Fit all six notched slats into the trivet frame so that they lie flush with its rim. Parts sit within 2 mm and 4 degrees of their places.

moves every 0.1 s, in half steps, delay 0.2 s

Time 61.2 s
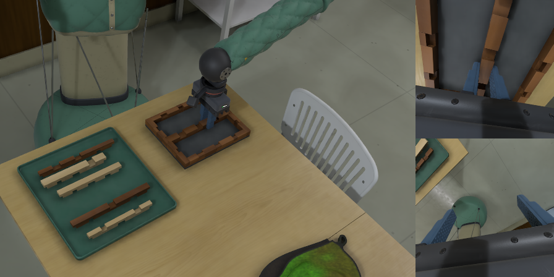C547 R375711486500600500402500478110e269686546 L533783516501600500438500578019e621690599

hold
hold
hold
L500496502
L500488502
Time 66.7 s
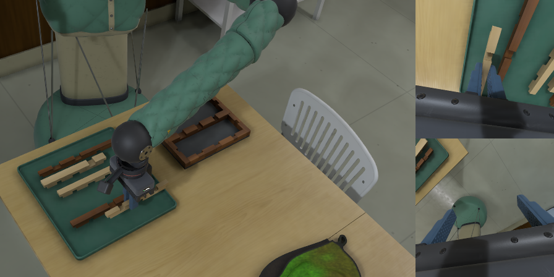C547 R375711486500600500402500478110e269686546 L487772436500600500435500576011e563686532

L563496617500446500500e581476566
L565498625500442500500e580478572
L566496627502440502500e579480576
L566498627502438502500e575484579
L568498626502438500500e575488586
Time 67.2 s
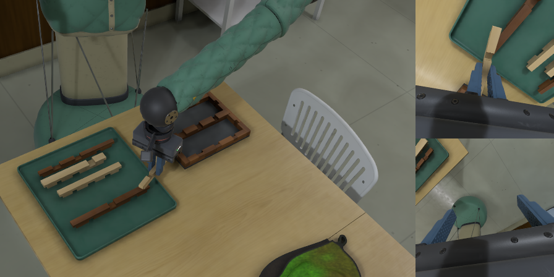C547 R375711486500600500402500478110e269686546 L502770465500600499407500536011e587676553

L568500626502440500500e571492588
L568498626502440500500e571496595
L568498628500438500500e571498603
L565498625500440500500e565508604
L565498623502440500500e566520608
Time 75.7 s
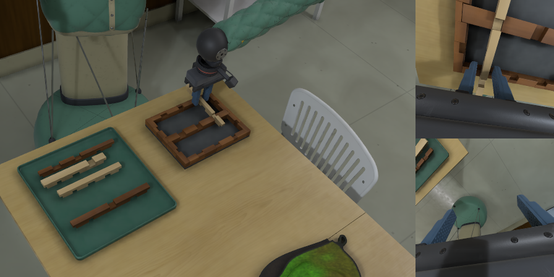C547 R375711486500600500402500478110e269686546 L528779535495600506421500438028e625691609

L500498502500500500472
hold
hold
hold
hold
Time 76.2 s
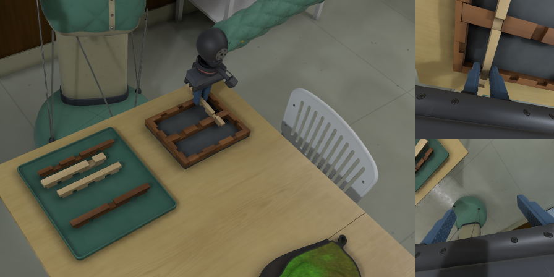C547 R375711486500600500402500478110e269686546 L528779535495600507421500438012e625691609

hold
L500494502
L500488502
L502484500
L507486494498500498500
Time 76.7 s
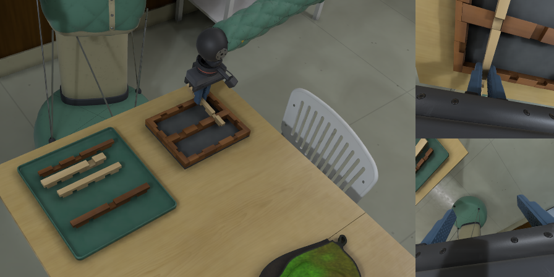C547 R375711486500600500402500478110e269686546 L528778535495600507421500438011e625691609

L513488485495500497500
L519494475495500495500
L524496470495500495500
L525498468493500495500
L522498472493500495500
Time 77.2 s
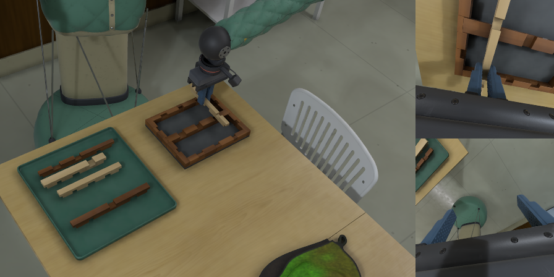C547 R375711486500600500402500478110e269686546 L531776531497600504421500438011e625690610

L516498480e495494487
L510498490497500497500
L505496495
hold
hold
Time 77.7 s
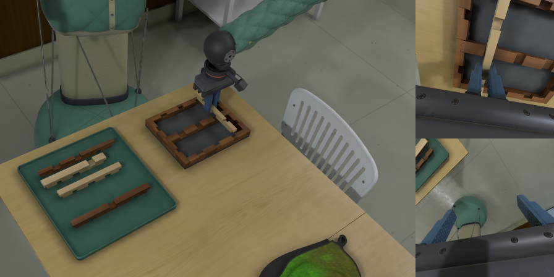C547 R375711486500600500402500478110e269686546 L535776526501600500421501438011e624689609

hold
L501504504
L501510504
L500512502
L500512502
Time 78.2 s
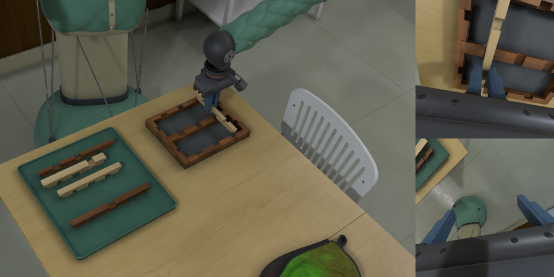C547 R375711486500600500402500478110e269686546 L535777526501600500421501438011e624689609

L500514502
L500514502
L500512502
L500512502
L500512502
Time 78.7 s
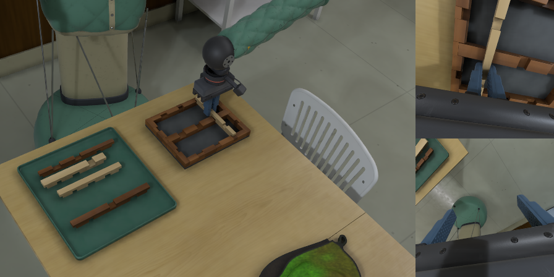C547 R375711486500600500402500478110e269686546 L535781526501600500421501438011e624691608

L500510502
L500504502
hold
hold
L500502502500500500514
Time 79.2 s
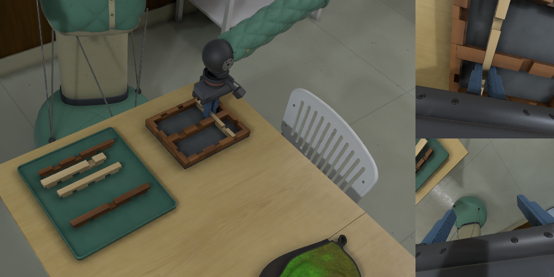C547 R375711486500600500402500478110e269686546 L535783526501600500421501438011e624692607

hold
hold
hold
L500492502
L500484502
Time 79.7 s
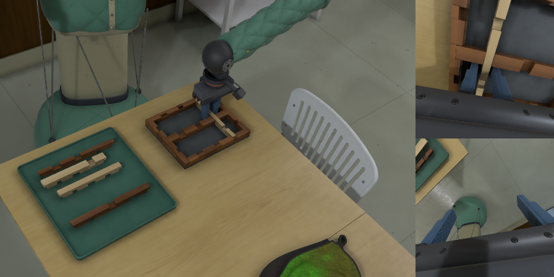C547 R375711486500600500402500478110e269686546 L535784526501600500421501439025e624692607

L500466500e495482497
L498442500
L489434496500506500494
L475442487500514500500
L448462471500528500500
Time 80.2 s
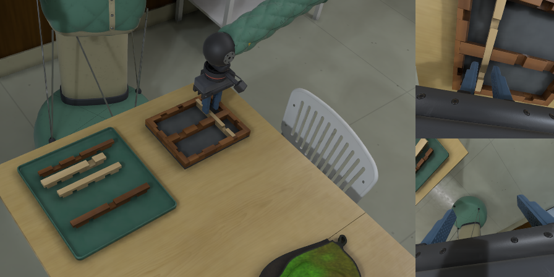C547 R375711486500600500402500478110e269686546 L535775525501600500421500439025e624689608

L418480455500542500500e451468394
L396494441500552500500e436464371
L385498436500558500500e426474363
L378498433500562502500e415484361
L380498433500562502500e411492369
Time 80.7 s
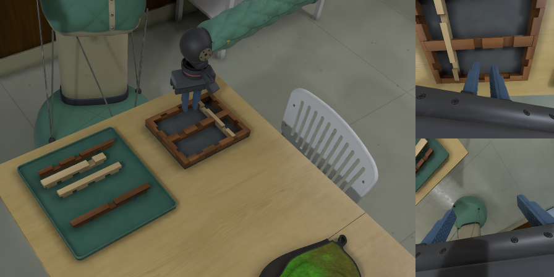C547 R375711486500600500402500478110e269686546 L517769514501600500405501468019e616681591

L378498433500564500500e408498373
L383496434498562500500e404504384
L383496434498562502500e402508393
L380498433498564502500e396514396
L382498432498562500500e394520403
